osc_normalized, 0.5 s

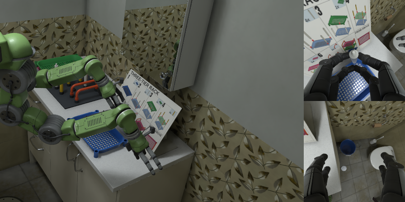R 390 -640 142, 28 -41 -86, -40 -87 29, 126, tips 18 -74 147, 18 74 147, -18 74 147, -18 -74 147. L 520 -345 212, 37 -45 -81, -76 -65 0, 12, tips 18 13 145, 18 -16 145, -18 -4 145, -18 4 145. Base. Camera -521 -1215 1142, 70 47 -54, 62 -77 14

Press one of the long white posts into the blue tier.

[0.000, 0.000, 0.000, 0.000, 0.000, 0.000, -1.00, 0.000, 0.000, 0.000, 0.000, 0.000, 0.000, 0.000, 0.000, 0.000, 0.000, 0.000, 0.000, -0.048, -0.225, -0.180, -0.015, -0.015, -0.092, 1.00, 0.000, 0.000, 0.000, 0.000, 0.000, 0.000, 0.000, 0.000, 0.000, 0.000, 0.000, 0.000, 0.000, 0.000, 0.000]
